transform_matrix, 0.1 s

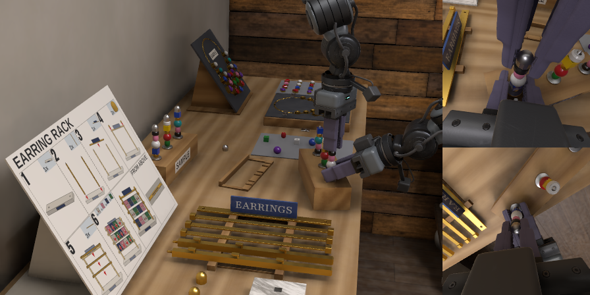R 238 152 142, 0 1 -100, -53 -85 -1, 15. L 238 152 75, 82 -26 -50, -30 -95 0, 26. Base. Camera 364 1515 655, 8 -93 -36, -100 -9 1
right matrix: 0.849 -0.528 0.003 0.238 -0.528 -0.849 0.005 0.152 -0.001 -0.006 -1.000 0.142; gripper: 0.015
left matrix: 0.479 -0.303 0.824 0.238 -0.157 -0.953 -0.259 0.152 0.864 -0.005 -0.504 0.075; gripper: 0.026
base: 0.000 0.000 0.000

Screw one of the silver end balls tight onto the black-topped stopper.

right matrix: 0.517 -0.856 -0.003 0.238 -0.856 -0.517 0.001 0.152 -0.003 0.002 -1.000 0.141; gripper: 0.000
left matrix: 0.479 -0.303 0.824 0.237 -0.154 -0.953 -0.261 0.151 0.864 -0.002 -0.503 0.075; gripper: 0.000
